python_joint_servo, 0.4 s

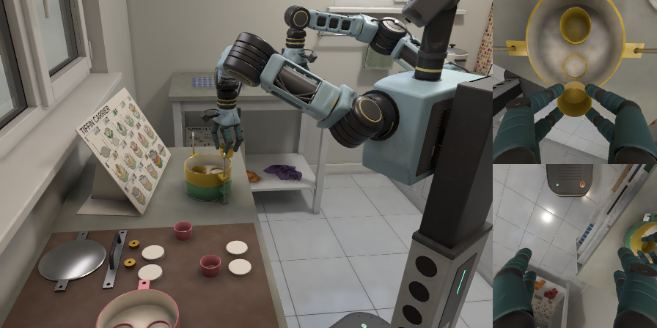R joints 118 0 -96 64 118 -98 -26, 472 48 302, 0 0 -100, 0 100 0, 112, tips 19 -66 131, 19 66 131, -19 66 131, -19 -66 131. L joints -48 138 34 94 -59 66 28, 508 286 140, 0 0 -100, 100 -4 0, 26, tips 19 21 130, 19 -22 130, -19 -23 130, -19 22 130. Torso joints 706. Base. Camera -422 944 636, 70 -56 -44, -61 -79 2
right.servo_j([2.061, 0.008, -1.673, 1.111, 2.052, -1.704, -0.461])
right.gripper.move(0.112)
right.move_thumb(0.019, -0.066, 0.131)
right.move_index(0.019, 0.066, 0.131)
right.move_middle(-0.019, 0.066, 0.131)
right.move_ring(-0.019, -0.066, 0.131)
left.servo_j([-0.842, 2.410, 0.598, 1.639, -1.037, 1.156, 0.487])
left.gripper.move(0.026)
left.move_thumb(0.019, 0.021, 0.130)
left.move_index(0.019, -0.022, 0.130)
left.move_middle(-0.019, -0.023, 0.130)
left.move_ring(-0.019, 0.022, 0.130)
torso.move(0.706)
base.move(0.000, 0.000, 0.000)

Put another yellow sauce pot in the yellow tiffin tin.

right.servo_j([2.061, 0.007, -1.673, 1.109, 2.052, -1.704, -0.461])
left.servo_j([-0.846, 2.374, 0.575, 1.617, -1.050, 1.155, 0.436])
left.gripper.move(0.011)
left.move_thumb(0.018, 0.015, 0.129)
left.move_index(0.019, -0.012, 0.127)
left.move_middle(-0.019, -0.014, 0.127)
left.move_ring(-0.019, 0.011, 0.127)
